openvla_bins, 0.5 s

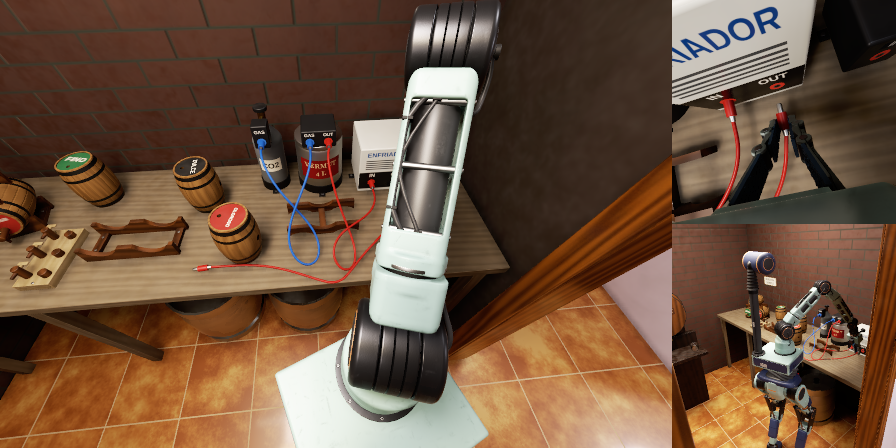R 223 -116 906, -4 28 96, 100 -5 5, 16. Base. Head -26 52. Camera 700, 0 -62 -78

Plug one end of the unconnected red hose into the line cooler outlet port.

131 125 134 129 127 126 0 128 128 128 128 128
